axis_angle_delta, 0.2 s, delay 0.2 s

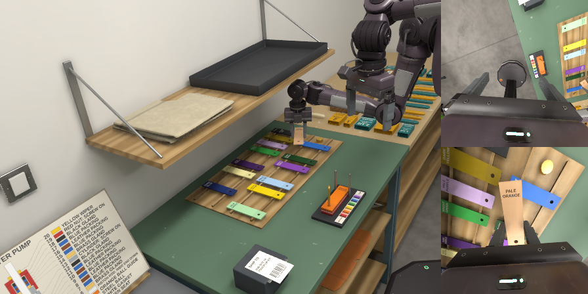R 312 -584 104, 0 -1 -100, -79 62 -1, 39. L 512 -5 446, 0 0 -100, 0 -100 0, 110. Base. Camera 1224 687 909, -35 -81 -47, -88 45 -13

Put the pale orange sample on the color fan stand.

right position: 3.5 10.1 2.2; rotation: 0.09 0.01 -1.00 7.5; gripper: 0.0
left position: -0.1 -0.1 0.0; rotation: 0.12 -0.97 -0.22 0.1
base: 0.0 0.0 0.0
